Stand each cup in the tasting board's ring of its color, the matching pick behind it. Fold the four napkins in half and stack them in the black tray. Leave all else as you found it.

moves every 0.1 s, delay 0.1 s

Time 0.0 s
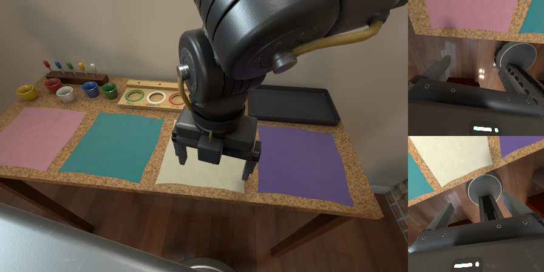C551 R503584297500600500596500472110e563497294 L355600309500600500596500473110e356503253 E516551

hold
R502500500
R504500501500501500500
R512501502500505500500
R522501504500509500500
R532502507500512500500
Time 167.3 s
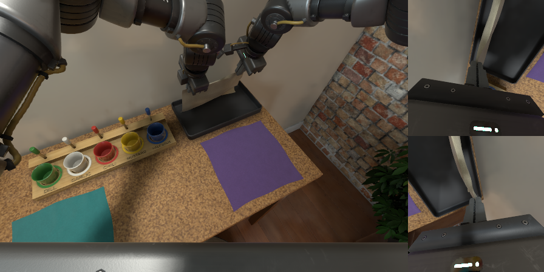C556 R530618397482591537460459582002e579530327 L487618376482591537540541418002e452525326 E500556

R505508489498500499500 L505508489
R505509489 L504508489498500499500
R505508490498500499500 L505508490
R505509490498500499500 L505509490498500499500
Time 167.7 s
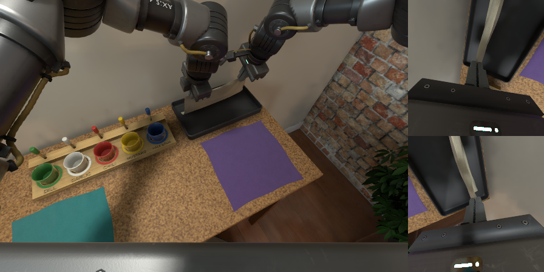C556 R533622392483592535460461583002e582531327 L489622371484592535540538417002e453526326 E500556

R504510490498500499500 L505510490498500499500
R505511491498500499500 L504510490497500499500
R504510491497500499500 L504510491497500499500
R504510491497500499500 L504511491498500499500
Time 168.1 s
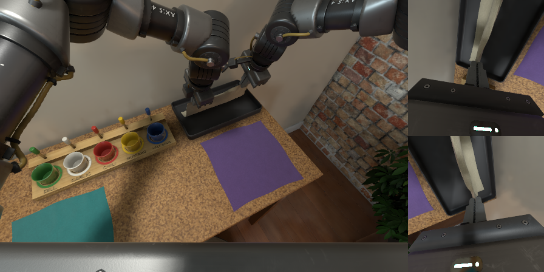C556 R535626389485594532459465584002e584532327 L491626367485594532541535416002e453529327 E500556

R504510491498500499500 L505511491498500498500
R505511491498500499500 L505511491497500498500
R505511491497500498500 L504511491
R504511491 L503511492498500499500
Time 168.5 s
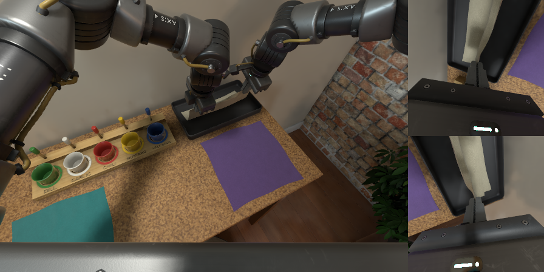C556 R536629386486595529459467585002e585534327 L493630364487595529541532415002e453532328 E500556

R503511492498500499500 L504511492497500499500e504504500
R503512493497500499500 L503511492497500499500e504504500
R504512493497500499500 L504512492497500499500e501508501
R503512493497500499500 L503513493497500498500e499510502
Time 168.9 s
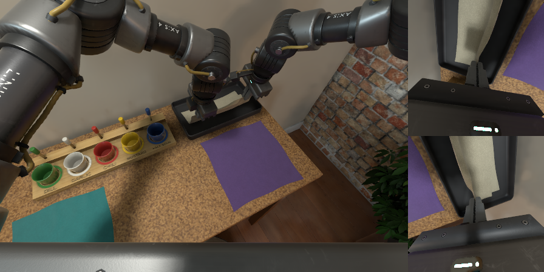C556 R538634382488596526459472586002e585537327 L494634361488596525542528414002e454534328 E500556

R503512493498500498500 L503512494e499511502
R503512494498500498500 L503512494498500499500e501509501
R503513493497500499500 L503513493497500499500
R503512494497500499500 L503512494497500498500
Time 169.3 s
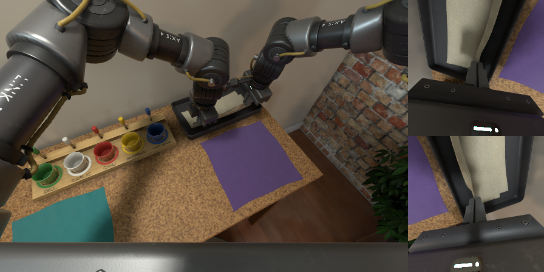C556 R539640379490597522458476587002e584539327 L495640358490597522542524413002e454538328 E500556

R503511494e501512501 L503511494
R502507496499500499500e503509500 L502507496499500499500
R501504498 L501503497
L500501499
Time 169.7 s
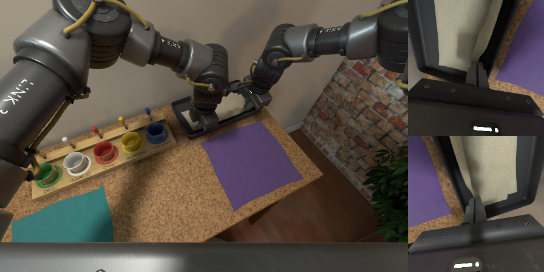C556 R540644377491598519458479588002e585543328 L496644356491598519543521412002e454541329 E500556

hold
hold
L500500500
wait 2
R500500499499500500520 L500500500500500500520
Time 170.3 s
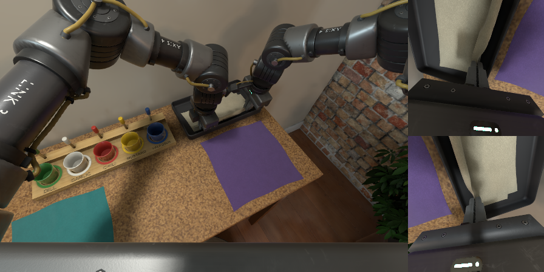C556 R540644377491598519458479588002e585543328 L496644356491598519543521412002e454541329 E500556

hold
hold
hold
R500500500
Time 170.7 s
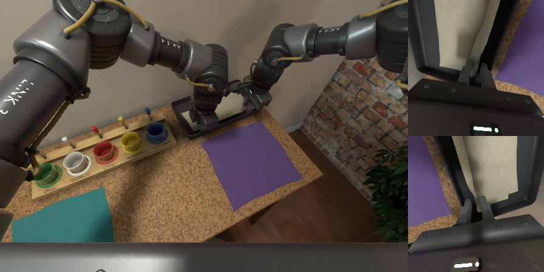C556 R540644377491598519458479588022e585543328 L496644356491598519543521412022e454541329 E500556

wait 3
R500498500 L500498500
R500495500 L500495500
R500490500 L500490500
R500486499 L500485499
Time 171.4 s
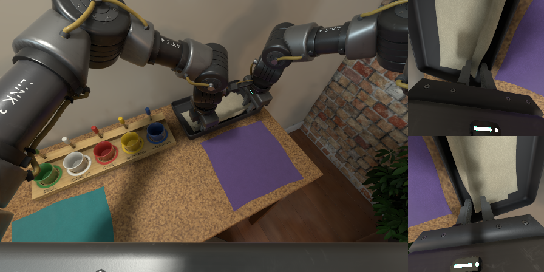C556 R540643377491598519458479588022e585543328 L496643356491598519543521412022e454541329 E500556

R500483499 L500483499
R501481498500500500505 L501482498499500500504
R502480495499500499500 L502480495498500499500
R504479491497500498510 L504479491497500499509
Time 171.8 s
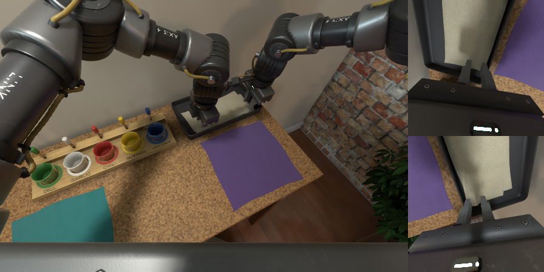C556 R540638377491598519458479588022e586538327 L497638356491598519543521412022e453536328 E500556

R505478488496500498500 L505479488497500499500
R506478487496500498500 L507479487496500498500e499483497
R506484489 L505483490
R504489493498500499500 L504489493498500499500
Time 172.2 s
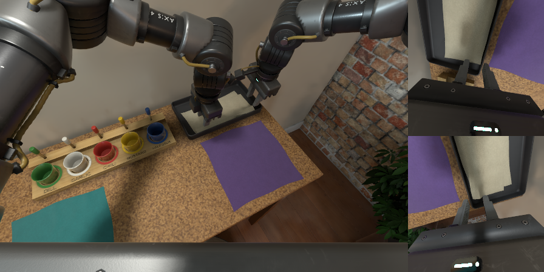C556 R542628373493599514457484589032e588532325 L499628352493599515543516411031e451530328 E500556

L502496496
L500499499499500500503
hold
hold
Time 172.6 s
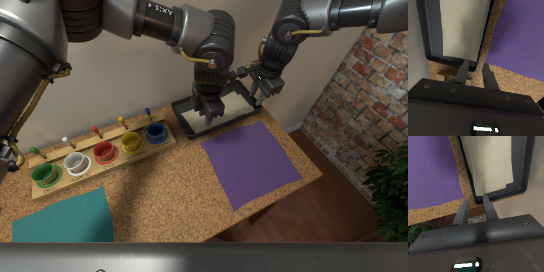C556 R543626371494599513457486589032e588530325 L500626350494599513543514411031e451528327 E500556

L500499500
hold
hold
hold
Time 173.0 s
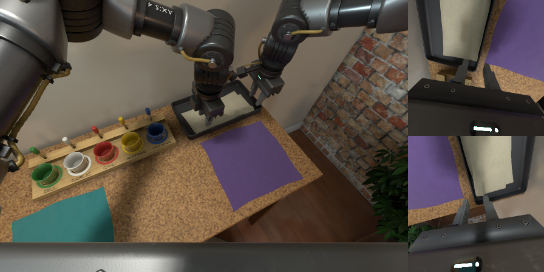C556 R543626371494599513457486589032e588530325 L499626350494599513543514411034e451528327 E500556

R502501494499500500503 L502502495
R506502487499500500504 L505503488499500499500
R511505476498501499500 L510505477497501499500
R515507468496501498500e517497494 L514507469496502498503
R517508463495502498500 L516508465496502498500
